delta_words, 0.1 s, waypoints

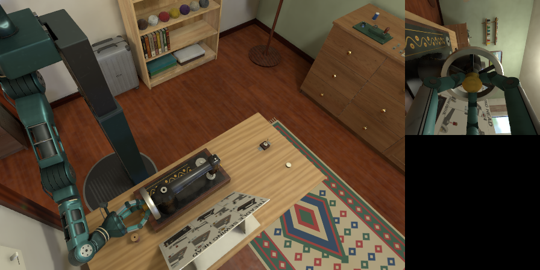R -200 913 262, 82 0 58, 34 -81 -47, 31, tips 0 -24 152, 20 12 151, -21 12 151. Base. Camera 1113, 2 84 55, 100 -3 0

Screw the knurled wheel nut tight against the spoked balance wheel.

R left 2 down 2 tipnear 3 tipright 2 close 3t500500500i500500500m499500500
